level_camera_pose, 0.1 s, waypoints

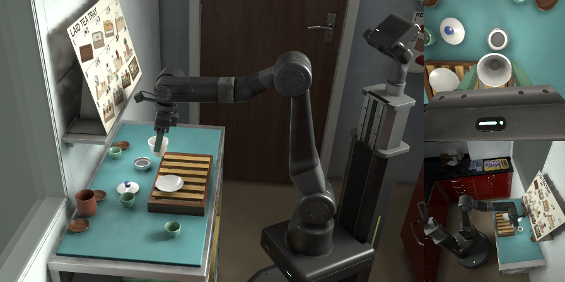R -155 804 1295, -21 98 -1, -2 0 100, 65. Base. Camera 927, 1 52 85, 100 -2 0
R461701574479598499498500600065 B500500500

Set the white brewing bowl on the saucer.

R465699562480598503512500599055
